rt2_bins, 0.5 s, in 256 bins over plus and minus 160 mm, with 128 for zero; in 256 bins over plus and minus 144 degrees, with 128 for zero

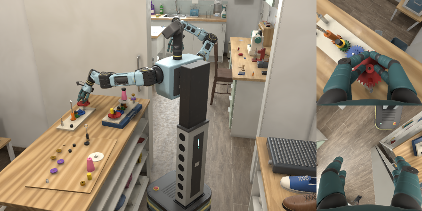R 392 -331 396, 0 0 -100, 0 100 0, 112, tips 19 -66 131, 19 66 131, -19 66 131, -19 -66 131. L 622 430 101, 17 50 -85, 95 -33 0, 0, tips 19 7 130, 19 -6 131, -19 -15 131, -19 18 131. Base. Camera -1185 1294 979, 67 -61 -43, -67 -74 -1

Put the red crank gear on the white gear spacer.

0 128 128 128 128 128 128 0 128 128 128 128 128 128 128 128 128 128 128 128 128 128 105 128 128 128 255 128 128 128 128 128 128 128 128 128 128 128 128 128 128 128
